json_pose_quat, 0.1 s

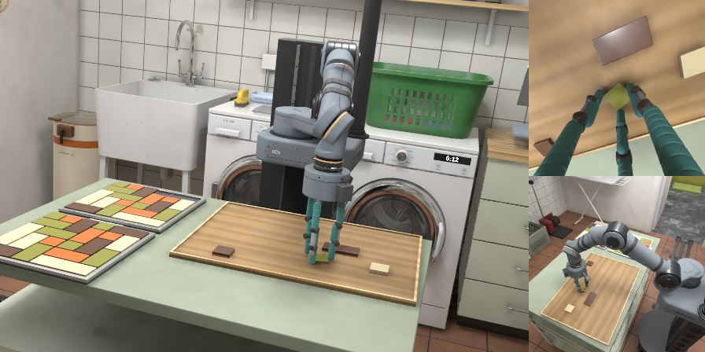R 589 215 29, 0 0 -100, -39 92 0, 49. Camera 1891 456 573, -92 -27 -27, -31 95 9
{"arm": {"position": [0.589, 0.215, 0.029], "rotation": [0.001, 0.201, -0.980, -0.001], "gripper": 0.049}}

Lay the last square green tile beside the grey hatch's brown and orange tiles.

{"arm": {"rotation": [0.000, 0.200, -0.980, -0.001], "gripper": 0.039}}
